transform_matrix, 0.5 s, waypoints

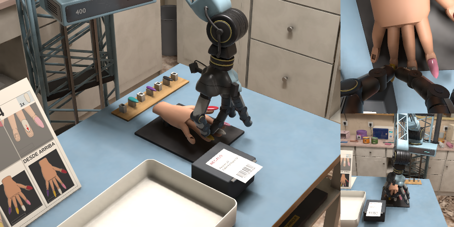R 797 9 894, 2 -17 -99, -10 98 -17, 0, tips 0 -17 175, 30 110 168, 0 6 175, -30 112 167. Camera 1779 -735 1751, -71 44 -55, 54 84 -2
matrix: -0.995 -0.102 0.018 0.797 -0.104 0.980 -0.168 0.009 0.000 -0.169 -0.986 0.894; gripper: 0.000; thumb: 0.000 -0.017 0.175; index: 0.030 0.110 0.168; middle: 0.000 0.006 0.175; ring: -0.030 0.112 0.167

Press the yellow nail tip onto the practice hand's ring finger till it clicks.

matrix: -0.994 -0.106 0.015 0.796 -0.107 0.982 -0.155 0.016 0.002 -0.155 -0.988 0.886; thumb: 0.000 -0.010 0.174; index: 0.030 0.110 0.167; middle: 0.000 0.004 0.175; ring: -0.030 0.115 0.165
